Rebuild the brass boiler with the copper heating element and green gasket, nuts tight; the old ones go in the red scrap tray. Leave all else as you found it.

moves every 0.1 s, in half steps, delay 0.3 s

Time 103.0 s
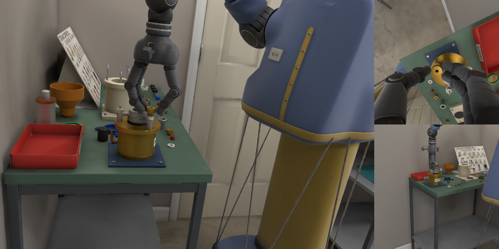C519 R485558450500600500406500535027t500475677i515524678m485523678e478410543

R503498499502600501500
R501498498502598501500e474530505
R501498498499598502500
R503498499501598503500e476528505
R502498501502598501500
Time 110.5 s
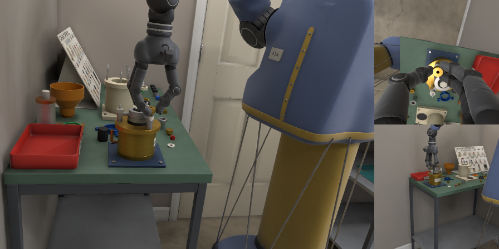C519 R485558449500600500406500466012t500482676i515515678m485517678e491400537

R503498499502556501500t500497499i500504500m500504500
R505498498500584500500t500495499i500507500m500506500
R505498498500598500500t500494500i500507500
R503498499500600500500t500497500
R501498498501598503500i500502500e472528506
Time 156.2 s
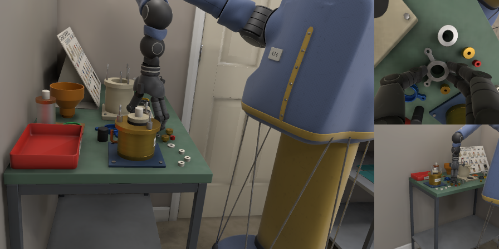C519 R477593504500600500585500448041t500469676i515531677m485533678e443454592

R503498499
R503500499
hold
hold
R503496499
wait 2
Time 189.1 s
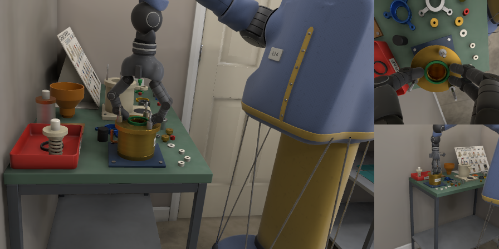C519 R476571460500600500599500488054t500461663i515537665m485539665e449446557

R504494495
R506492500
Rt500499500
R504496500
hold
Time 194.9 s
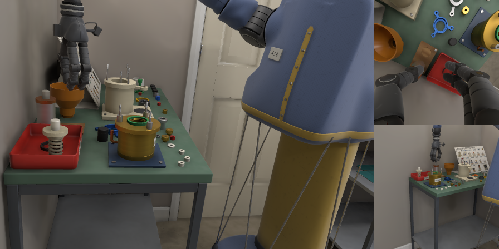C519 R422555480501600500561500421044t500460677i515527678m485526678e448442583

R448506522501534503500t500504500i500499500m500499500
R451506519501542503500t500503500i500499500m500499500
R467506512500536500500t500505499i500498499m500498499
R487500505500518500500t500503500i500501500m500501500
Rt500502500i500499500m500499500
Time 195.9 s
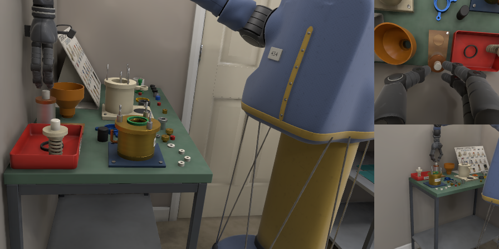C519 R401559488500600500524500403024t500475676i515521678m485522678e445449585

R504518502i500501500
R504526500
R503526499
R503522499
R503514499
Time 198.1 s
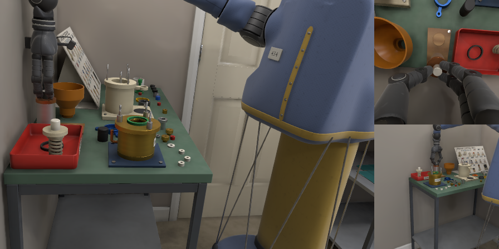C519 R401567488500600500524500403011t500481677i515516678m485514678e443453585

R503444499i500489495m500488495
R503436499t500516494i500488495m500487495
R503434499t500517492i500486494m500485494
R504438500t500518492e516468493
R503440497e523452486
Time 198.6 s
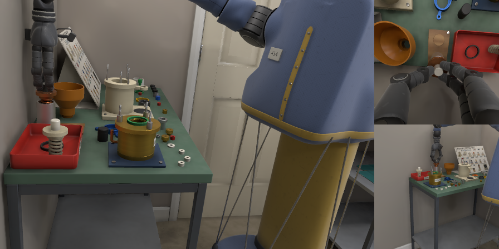C519 R401560488500600500524500403009t500484676i515516678m485514678e445450586

R506446496502502501500i500486494e523454486
R521450491502504501500e517466490
R545454484500506500500e512476496
R569456474500506500500e515474495
R585454466500506500500e526456485
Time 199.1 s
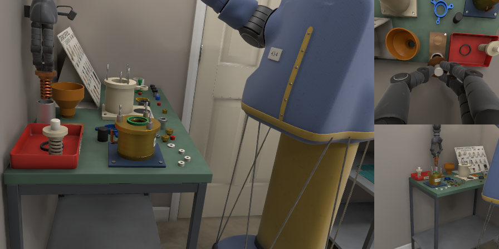C519 R402545488500600500523500403008t500485676i515516678m485514678e450439585

R596458462500506500500e527454481
R600460461500506500500e520468482
R598466462501504498500e513482484
R598472462501504498500e510486480
R598476460501504498500e512482477
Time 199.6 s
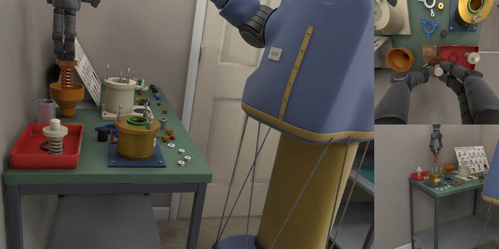C519 R422534480499600500517500402008t500485676i515516678m485514678e456428583

R600478461501506498500e527464472
R603484460e528464468
R603490460499504497500e517482468
R600502461499506497500e505498467
R596516461498506499500e496508462
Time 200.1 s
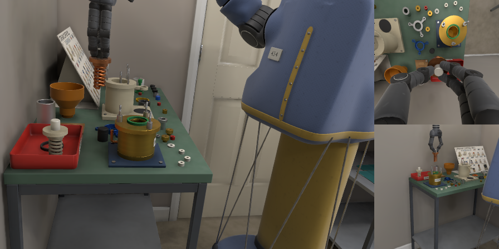C519 R448528470499600501513501401008t500485676i515516678m485514678e462420577

R583534467500506500500e489520459
R562550476501506498500e482530465
R538554485499504497500e480534475
R518548494499504497500e479530487
R506536500
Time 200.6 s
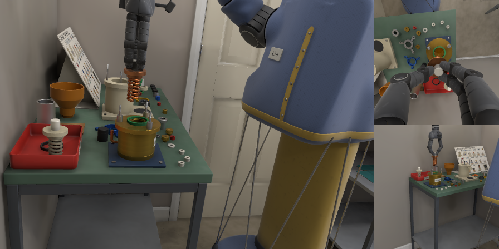C519 R472533460499600501508501400008t500485676i515516678m485514678e465418566

R504526500
R503516499
hold
hold
hold
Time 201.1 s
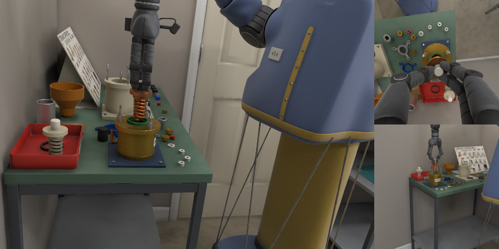C519 R476545459500600500506500400008t500485676i515516678m485514678e461424562

hold
R502518501
R502538501499500502500
R501550503e485530489
R503548503e485528489
R504544502e484528491
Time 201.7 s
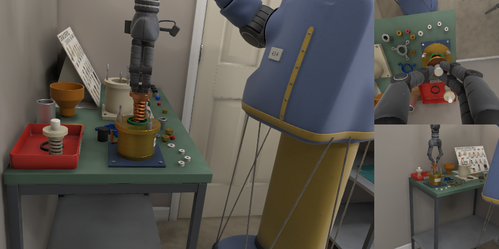C519 R476547459500600500506500400008t500485676i515516678m485514678e459426561

R504536502e486526492
R504526502e489522495
R502514501e493514497
R503504499
R503498499
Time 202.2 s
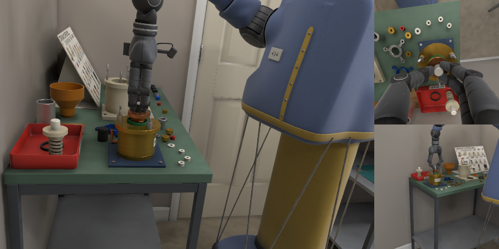C519 R475561459500600500506500400008t500485676i515516678m485514678e456433558

hold
hold
R503498499t500509496i500492497m500492497
Rt500501500i500499500m500499500
Rt500499500i500502500m500502500
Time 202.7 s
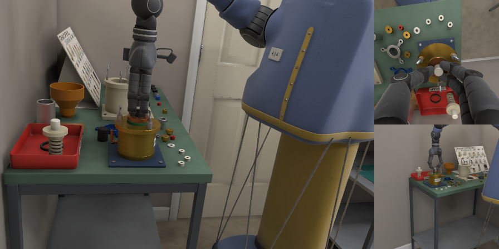C519 R475563460500600500506500400008t500484676i515516677m485514678e455434558

Rt500498500i500503500m500503500
Rt500497500i500504500m500504500
Rt500492500i500508500m500510500
Rt500484500i500517500m500519500
Rt500482500i500518500m500520500
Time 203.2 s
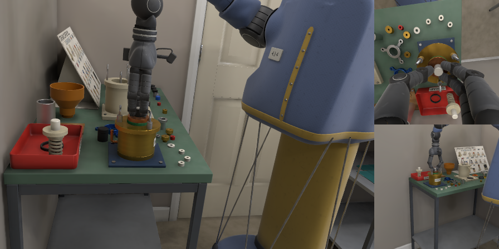C519 R475563460500600500506500400014t500482677i515519678m485516678e455434558

Ri500512500m500513500
Ri500505500
hold
hold
R503488499
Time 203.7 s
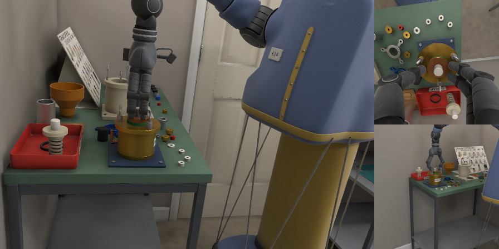C519 R475563460500600500506500400053t500462677i515537678m485537678e455434558

R503470499
R503454499
R504450500
R504456510500488500500e512474518
R503464525500468500500e512474529
R504476554500454500500e506478554
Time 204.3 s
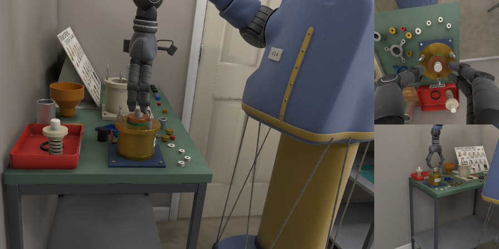C519 R475556460500600500506500400054t500461677i515538678m485538678e456431560

R505492588501446498500e499488582
R506510613501444498500e493500601
R506532622500446500500e488514603
R506556613502450501500e481530587
R505576597502452501500e476544568
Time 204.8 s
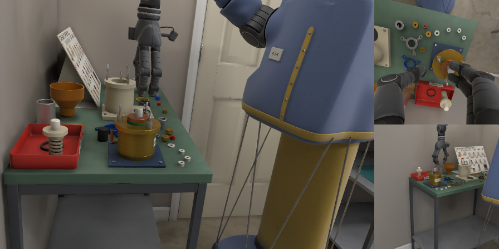C519 R476551474500600499541499409054t500461677i515538678m485538678e459425573

R505596578503456499500e469556544
R504608554503460499500e463562515
R505602530502468501500e456578501
R505580513500480500500e458588502
R502546505499490502500e472562506
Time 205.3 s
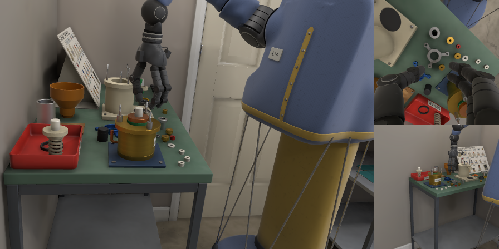C519 R476571501500600500577500436054t500461677i515538678m485538678e454433594

R503518503
R504500500
R503496497500500500500
hold
hold
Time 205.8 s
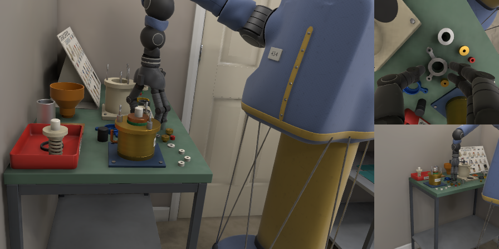C519 R476586504500600500585500447054t500461677i515538678m485538678e446448593

hold
R503514499
R503530499500498500500
R503532499
R502524501
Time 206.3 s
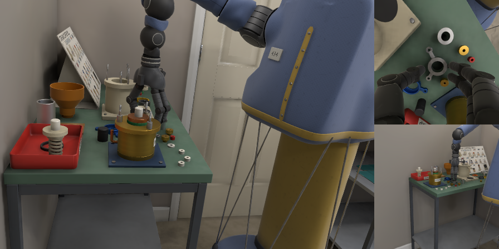C519 R476586504500600500585500447054t500461677i515538678m485538678e446449593

R502510501
hold
hold
Rt500505500i500496500m500495500
Ri500495500
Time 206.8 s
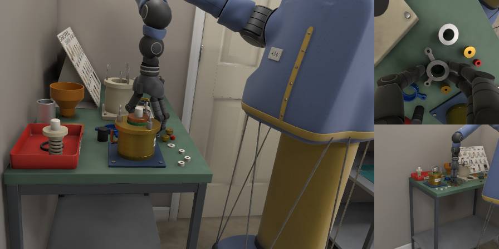C519 R476593504500600500585500448054t500461677i515538678m485538678e444454591

R503498499t500505500i500495500m500495500
Rt500506500i500495500m500499500
Rt500507498i500495499m500495499
Rt500522493i500484496m500483496
Rt500534485i500473491m500472491
Rt500538483i500470490m500469489
R503496499t500538483i500469489m500467489
R503482499
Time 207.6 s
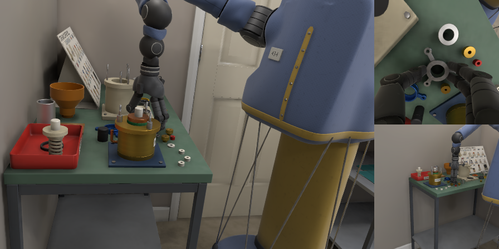C519 R476593504500600500585500448043t500468676i515533678m485534678e443454591

R503462499e511476511
R503432499499502502500e521454522
R502406494500504500500
R504388480502506501500
R501382461502510501500e533436498
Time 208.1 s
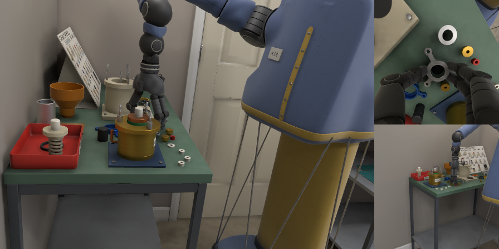C519 R476590504500600500585500448041t500469676i515532678m485533678e445451592

R501388435500512500500e531440472
R502404412500512500500e524450447
R500428394500512500500e518464419
R499450383500514500500e516476403
R499472381500516500500e511490394
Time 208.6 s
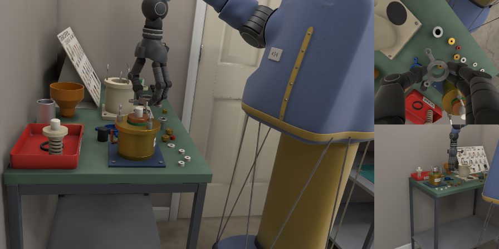C519 R476562496500600500581500442041t500469676i515532678m485533678e453434593

R501490388500516500500e508504397
R502508416500514500500e500516422
R502518449497512501500e496520451
R501512477497508501500
hold
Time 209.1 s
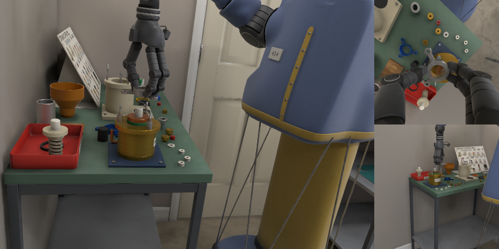C519 R475551466500600501573500432041t500469676i515532678m485533678e457428567

hold
hold
R504502502
R504508502499498502500
R504508502
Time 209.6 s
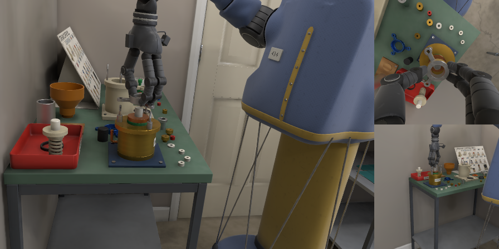C519 R475554459500600500569500427041t500469676i515532678m485533678e457430560

R504506502
R503506499
R503510499
R503518499
R503524499
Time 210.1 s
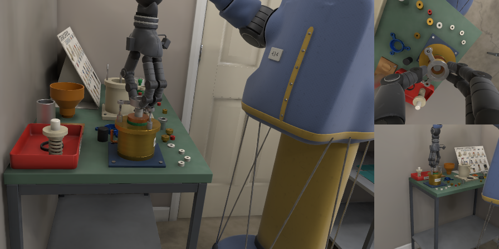C519 R475556459499600500569500428041t500469676i515532678m485533678e457431560

R503522499
R503516499
R504510500
R504504500
hold
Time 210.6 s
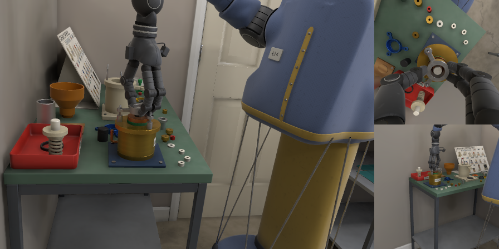C519 R475561459499600500569500428041t500469676i515532678m485533678e455434558

R502498501
hold
R503498499
hold
hold
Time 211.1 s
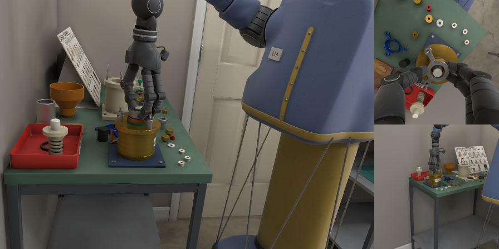C519 R475563459499600500569500428041t500469676i515532678m485533678e454436558

Rt500529489i500477493m500475492
Rt500510497i500492498m500491498
Rt500499500i500501500m500501500
Rt500498500i500502500m500502500
Rt500498500i500503500m500503500
Rt500497500i500504500m500504500
hold
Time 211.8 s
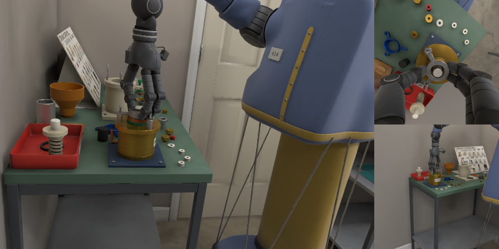C519 R475563459500600500569500428044t500467676i515533678m485534678e454436558

hold
R503496499t500498500m500501500
R503486499t500498500m500499500
R504474500m500499500e506486507
R504466502e510482508
R503464499t500499500e507484509
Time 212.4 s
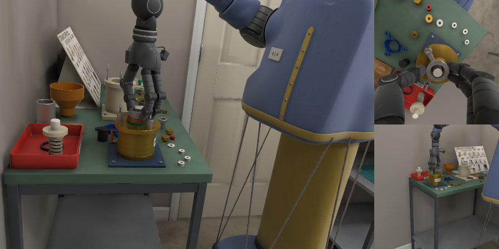C519 R475563459499600500569500428052t500463676i515537678m485538678e454436558

R503466499e506488507
R503472499e506490507
R503482499e503496503
Re499500502
hold
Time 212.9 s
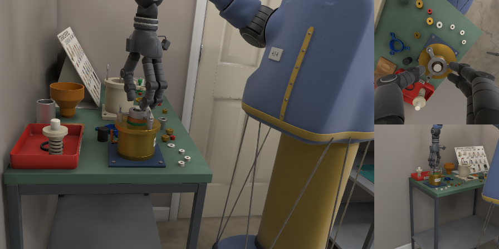C519 R475555459499600500569500428054t500461676i515537678m485538678e456431560

hold
Ri500501500
Rt500492503i500508502m500508502
Rt500475505i500524504m500524504
Rt500458503i500541503m500539503
Rt500461499i500542499m500539499
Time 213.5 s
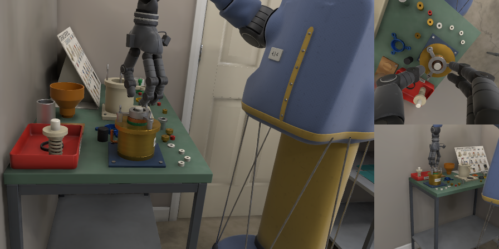C519 R475554459499600500569500428054t500461676i515538678m485538678e457430560

Rt500471495i500529496m500529496
Ri500514496m500516496
hold
hold
R519492495500504500500t500503500i500497500m500497500
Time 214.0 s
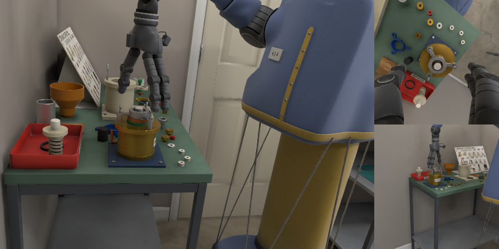C519 R475553459499600500569500428152t500412678i515587680m485586680e457430560

R538488492500508500500t500512500i500489500m500489500
R549490490500510500500t500512500i500489500m500489500
R552494489500508500500t500510499i500490499m500490499
R553498487501506498500t500507499i500490499m500490499
R553500487501506498500t500506500i500490500m500490500e507498473
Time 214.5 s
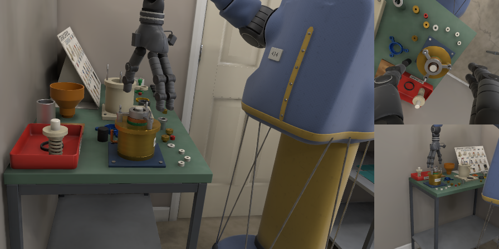C519 R480552458499600500566500425143t500417677i515582679m485582679e458429559

R553500487500506500500t500506500i500489500m500489500
R552502489500504500500t500506500i500488500m500488500
R552506489500504500500t500507500i500489500m500489500
R550506488500506500500t500508500i500488500m500489500
R552510489500506500500t500508500i500488500m500488500
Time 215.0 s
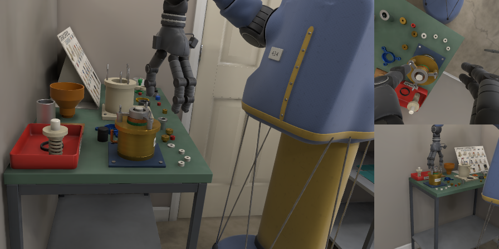C519 R494552455500600500562500421115t500428677i515566678m485566678e460428552

R548516489500506500500t500509500i500488498m500488498
R535526493501508498500t500509500i500488492m500488493
R521534496501506498500t500509500i500488487m500488487e493522480
R510542497t500509500i500488485m500488485e492526484
R505546498t500510495i500489489m500489489e486532486
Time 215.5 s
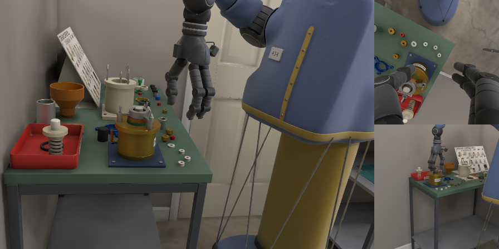C519 R506556452499600500557500418085t500440677i515547677m485547677e461430543

R504550500t500512489i500490494m500490494e485536485
R502550501t500512485i500491498m500491498e485534485
R502550501t500512487i500495500
R503548499t500510492i500495500m500495500
R504548500t500507496i500495500m500495500
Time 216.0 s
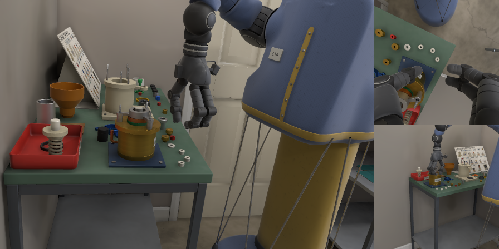C519 R508569452500600501556500417049t500458669i515529660m485529660e459437538

R504548500t500506499
R503548499t500505500e491534485
R502548501t500507500e490534487
R502546501t500505500e490534487
R503540499t500499500e492530488
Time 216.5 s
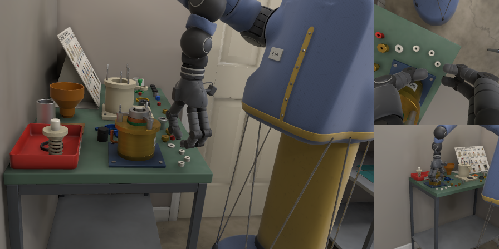C519 R508583452500600501556500417028t500471658i515521660m485521660e456446533

R503524499t500502499i500497499m500497499
Rt500502500i500500501m500500501
Rt500504499i500498499m500497499
Rt500501501i500501501m500501501
R503500499i500501500m500501500
